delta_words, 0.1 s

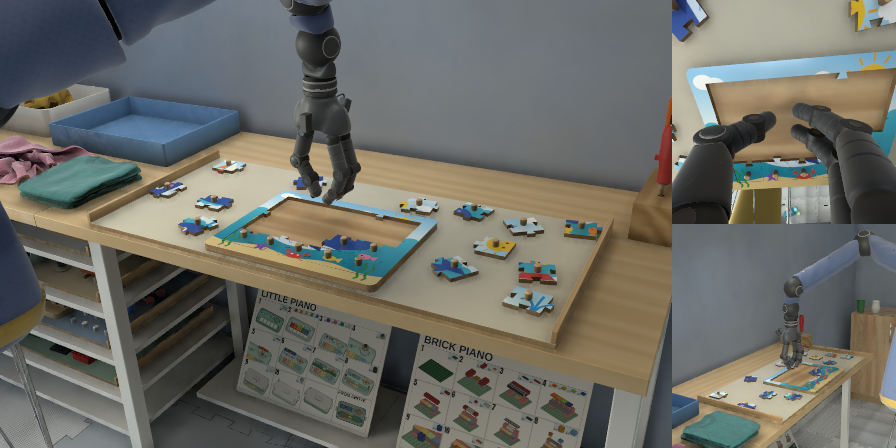R -40 493 1187, -1 100 -1, 79 0 -62, 19, tips 0 -21 177, 15 20 178, -15 20 178. Camera 570, -2 43 90, 100 4 0

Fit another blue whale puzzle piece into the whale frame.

R left 14 away 61 tipaway 0 open 1t500500500i500501500m500500500
